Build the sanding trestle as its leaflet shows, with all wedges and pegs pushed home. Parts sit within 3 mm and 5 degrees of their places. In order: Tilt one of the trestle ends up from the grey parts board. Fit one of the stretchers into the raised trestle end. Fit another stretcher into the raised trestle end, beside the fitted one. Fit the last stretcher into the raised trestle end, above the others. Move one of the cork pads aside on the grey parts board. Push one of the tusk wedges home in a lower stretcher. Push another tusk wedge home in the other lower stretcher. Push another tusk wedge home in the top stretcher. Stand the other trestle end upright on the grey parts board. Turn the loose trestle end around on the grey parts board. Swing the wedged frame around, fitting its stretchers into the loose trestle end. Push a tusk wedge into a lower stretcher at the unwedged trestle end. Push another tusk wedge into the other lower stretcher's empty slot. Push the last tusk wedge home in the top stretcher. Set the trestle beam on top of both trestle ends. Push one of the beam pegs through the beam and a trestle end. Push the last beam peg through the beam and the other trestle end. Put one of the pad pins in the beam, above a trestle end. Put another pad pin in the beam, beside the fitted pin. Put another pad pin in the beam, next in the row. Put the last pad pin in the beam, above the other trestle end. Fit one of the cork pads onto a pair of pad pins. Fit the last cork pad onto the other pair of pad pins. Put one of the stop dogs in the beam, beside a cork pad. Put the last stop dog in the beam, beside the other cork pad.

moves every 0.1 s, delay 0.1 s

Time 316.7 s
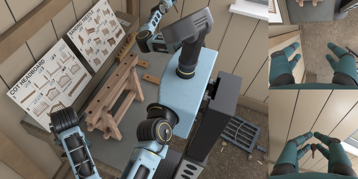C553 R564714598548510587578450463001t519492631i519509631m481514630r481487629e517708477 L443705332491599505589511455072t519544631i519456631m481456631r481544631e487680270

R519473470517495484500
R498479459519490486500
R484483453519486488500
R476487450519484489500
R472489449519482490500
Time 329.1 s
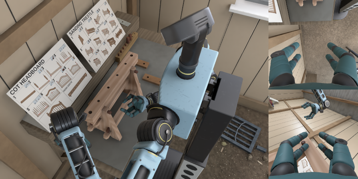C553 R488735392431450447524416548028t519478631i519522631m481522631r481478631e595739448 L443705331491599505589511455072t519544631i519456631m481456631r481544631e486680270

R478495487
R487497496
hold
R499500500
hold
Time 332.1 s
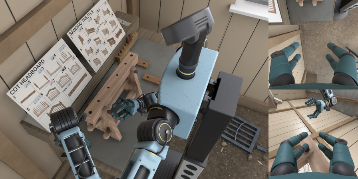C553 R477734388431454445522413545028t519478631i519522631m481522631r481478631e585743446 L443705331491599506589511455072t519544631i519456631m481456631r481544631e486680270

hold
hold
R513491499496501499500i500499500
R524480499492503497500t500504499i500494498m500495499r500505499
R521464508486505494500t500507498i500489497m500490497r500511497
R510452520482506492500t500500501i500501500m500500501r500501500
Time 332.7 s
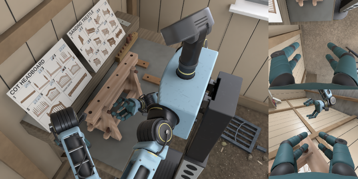C553 R481731388429453448521415548023t519480630i519519630m481520630r481480631e591742445 L443705332491599505589511455072t519544631i519456631m481456631r481544631e486680270

R499445531478507491500t500497501i500504501m500503501r500497501
R492443538477508491500
R489448544476509490500
R489455549476509490500
R489465556476510489500
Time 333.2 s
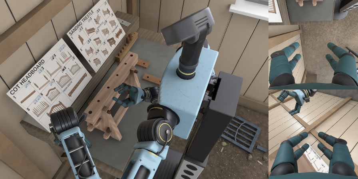C553 R479711400418451469516429569026t519479631i519521631m481520631r481480631e597739441 L443705331491599506589511455072t519544631i519456631m481456631r481544631e486680270

R489475561476510489500
R489487568477511489500
R489496572477512489500
R488502576478512488500
R488506577478512488500
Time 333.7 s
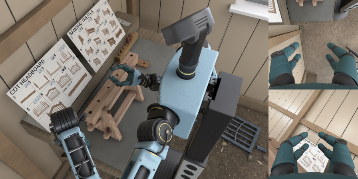C553 R474704425409459494517450585026t519479631i519521631m481521631r481479631e599738435 L443705331491599506589511455072t519544631i519456631m481456631r481544631e486680270

R488507578479512488500
R489508578479513488500
R489507578479513488500
R489508578478513488500e468513493
R488508578478512488500e461514499
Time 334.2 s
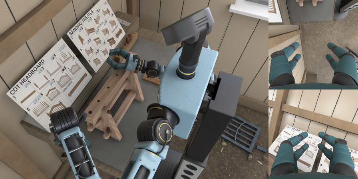C553 R469706452405474514522469592026t519479631i519521631m481521631r481479631e594740433 L443705331491599506589511455072t519544631i519456631m481456631r481544631e486680270

R488508578478512487500e454515505
R488507579478513487500e448514509
R489507579479513487500e444512515
R489507579479513488500
R490509578479513488500
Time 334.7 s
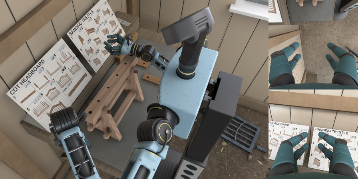C553 R463710486406499534534492594026t519479631i519521631m481521631r481479631e574746439 L443705332491599506589511455072t519544631i519456631m481456631r481544631e486680270

R492514576479513487500
R496522573480513487500
R504534566483512487500
R511547556487512487500
R519558543491510488500e504500506
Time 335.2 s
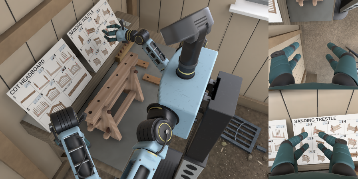C553 R460719514414524545548508587026t519479631i519521631m481521631r481479631e558746448 L443705332491599506589511455072t519544631i519456631m481456631r481544631e487680270

R525565531494509489500e515502497
R528569522497508489500e521503491
R530571518498508490500e521502488
R530571516499508490500e519502488
R528571515499507490500
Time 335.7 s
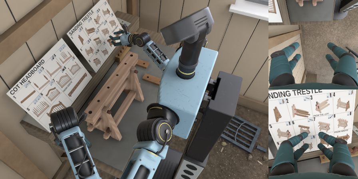C553 R470744525424539552559506581026t519479631i519521631m481521631r481479631e565746446 L443705332491599506589511455072t519544631i519456631m481456631r481544631e487680270

R521569516499506491500
R513564517499505493500
R507546513
hold
hold
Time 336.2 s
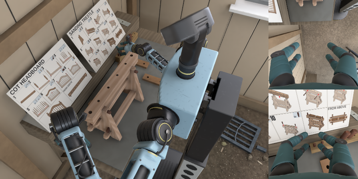C553 R476767531432546557564501577026t519479631i519521631m481521631r481479631e567746445 L443705332491599505589511455072t519544631i519456631m481456631r481544631e486680270

hold
hold
R501500500
hold
hold
R500500500
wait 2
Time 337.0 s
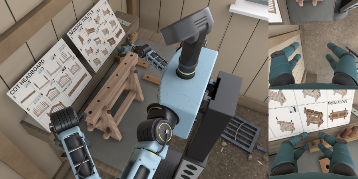C553 R476770531433547557565501576026t519479631i519521631m481521631r481479631e567746445 L443705332491599505589511455072t519544631i519456631m481456631r481544631e486680270

hold
R495510504501499499500
R489521509
R484528513
R484528513
R489521510
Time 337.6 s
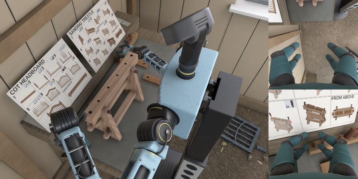C553 R472776534432547557564500577026t519479631i519521631m481521631r481479631e564746448 L443705332491599506589511455072t519544631i519456631m481456631r481544631e486680270

R495512506
R499505503
hold
hold
hold
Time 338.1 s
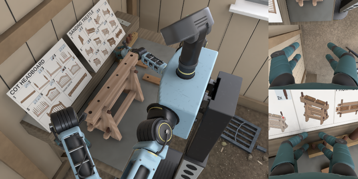C553 R470780536432547557564499577026t519479631i519521631m481521631r481479631e561746451 L443705332491599505589511455072t519544631i519456631m481456631r481544631e487680270

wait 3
Rt500505500i500496500m500496500r500505500
hold
R500499501t500505500i500496500m500496500r500505500
Rt500505500i500496500m500496500r500505500
Rt500505500i500496500m500496500r500505500
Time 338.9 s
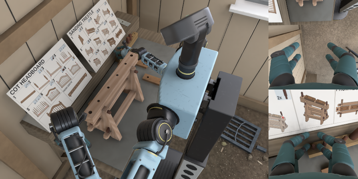C553 R470780536433547557564499577018t519483631i519518631m481517631r481484631e561746451 L443705332491599505589511455072t519544631i519456631m481456631r481544631e486680270

Rt500505500i500496500m500496500r500505500
Rt500505500i500496500m500496500r500505500
Rt500505500i500496500m500498500r500501500
Rt500505500i500496500m500501500r500499500
Rt500505500i500496501
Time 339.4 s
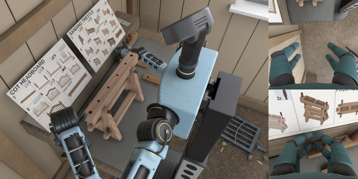C553 R470780536433547557564499577004t519492631i519512631m481514631r481488632e561745451 L443705332491599505589511455072t519544631i519456631m481456631r481544631e486680270

Ri500496501
Ri500495500r500501500
Rt500503499i500496498m500496499r500505499
Rt500505497i500493496m500492497r500509497
Rt500505498i500495497m500493498r500506498
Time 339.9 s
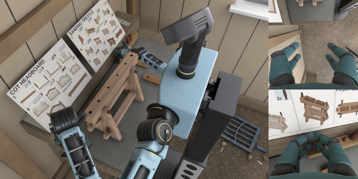C553 R470780536433547557564499577000t519495631i519508632m481514631r481489631e561745451 L443705332491599505589511455072t519544631i519456631m481456631r481544631e486680270

hold
Rr500505498
Ri500494498
Rt500503498i500495498
hold
Rt500502499
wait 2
R501486500
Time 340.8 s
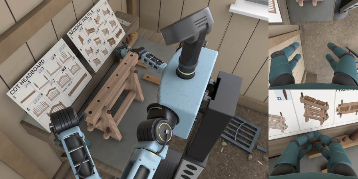C553 R470780536433547557564499577000t519496631i519508631m481513631r481489631e561745451 L443705332491599505589511455072t519544631i519456631m481456631r481544631e486680270

R501471499
R500456495499499501500
R498449489499497501500e505500500
R495443480498494503500i500496498e508500502
R492439471497490504500e509499503
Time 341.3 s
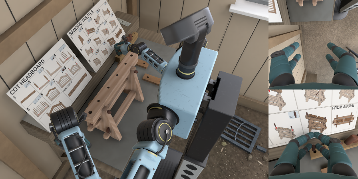C553 R469767534431547555563500578000t519496631i519508631m481513631r481489631e561746450 L443705332491599505589511455072t519544631i519456631m481456631r481544631e486680270

R490436465496488505500e506499504
R489435461495487505500e502499506
R488435460495487505500e498499508
R488435459495486505500
R488437456496485505500
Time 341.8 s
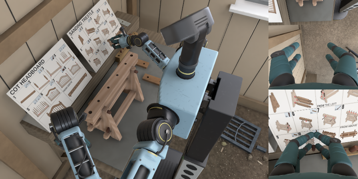C553 R465743521422546542551508586000t519496631i519509631m481513631r481489631e563745451 L443705332491599505589511455072t519544631i519456631m481456631r481544631e486680270

R488440452496483504500t500502499
R489447446497481503500
R490454440498479502500
R492465434500477500500
R493473429501476499500
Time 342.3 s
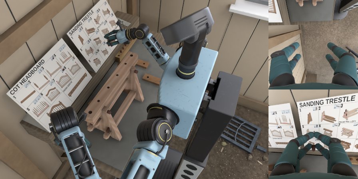C553 R460720498412543519527513595000t519496631i519509631m481513631r481489631e559744455 L443705332491599505589511455072t519544631i519456631m481456631r481544631e486680270

R494481427502475498500
R494486425502474498500
R494488424502473497500
R495489424502473497500
R495490424503473497500
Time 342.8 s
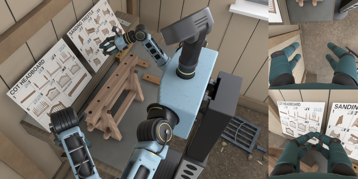C553 R457715471411546494499510599000t519496631i519508631m481513631r481489631e557744456 L443705332491599505589511455072t519544631i519456631m481456631r481544631e486680270

R496491424503473498500
R496491423503473499500
R497491423502473499500
R498491423502473500500i500497498
R499491423502474501500t500501499
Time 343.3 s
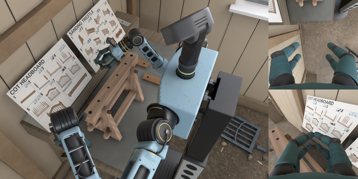C553 R455711438421549464462506592000t519496631i519509631m481513631r481489631e548742455 L443705332491599505589511455072t519544631i519456631m481456631r481544631e486680270

R501492423502474503500
R501492423502474504500
R502492423502474504500t500502499
R502495426502476504500
R502504441501481503500
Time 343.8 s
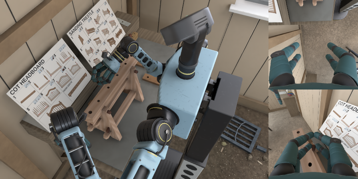C553 R455708411433548444436502577000t519495630i519509630m481513631r481489631e541741452 L443705331491599505589511455072t519544631i519456631m481456631r481544631e486680270

R502514460500487502500
R502516479500492501500
R502512491i500496499
hold
hold
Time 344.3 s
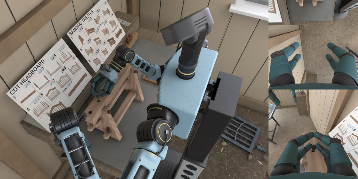C553 R455712398441547435425499567000t519495630i519508630m481513631r481489631e540741448 L443705332491599505589511455072t519544631i519456631m481456631r481544631e486680270

hold
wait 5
R502499500
hold
hold
hold
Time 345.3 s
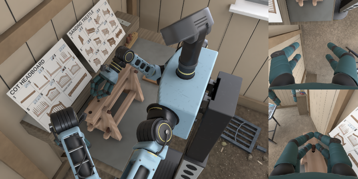C553 R455713397441547434425499566000t519495630i519508631m481513631r481489631e540741448 L443705331491599505589511455072t519544631i519456631m481456631r481544631e486680270

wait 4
R502503501
R502507500499500501500
R502510500
R502511500
R501512501
R501513501
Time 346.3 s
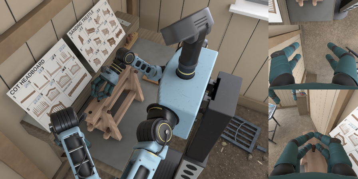C553 R456715397441547434425499566000t519495630i519508631m481513631r481489631e542742448 L443705331491599505589511455072t519544631i519456631m481456631r481544631e486680270

R501514501
R502513500
R502510500
hold
hold
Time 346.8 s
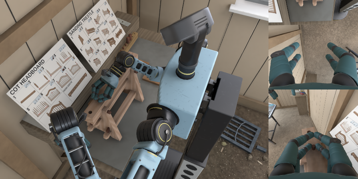C553 R456720397441546434425499566000t519495630i519508631m481513631r481489631e546743449 L443705332491599505589511455072t519544631i519456631m481456631r481544631e486680270

R501501501
hold
Ri500497498
hold
hold
